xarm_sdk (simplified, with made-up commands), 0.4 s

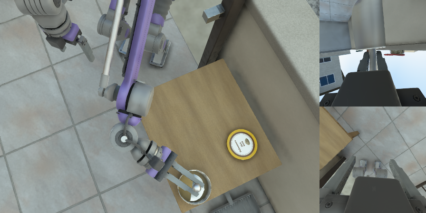R 443 4 312, 0 0 -100, 0 -100 0, 80. L 672 449 273, 21 93 -31, -97 23 2, 16. Camera 673 343 975, -24 -9 -97, -35 93 0
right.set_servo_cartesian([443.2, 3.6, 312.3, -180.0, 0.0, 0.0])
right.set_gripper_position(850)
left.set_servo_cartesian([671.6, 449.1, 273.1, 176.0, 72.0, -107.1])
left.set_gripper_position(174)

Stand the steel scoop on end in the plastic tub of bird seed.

right.set_servo_cartesian([443.1, 3.6, 312.3, -180.0, 0.0, 0.0])
left.set_servo_cartesian([671.5, 449.9, 230.1, 173.8, 71.5, -109.1])
left.set_gripper_position(5)
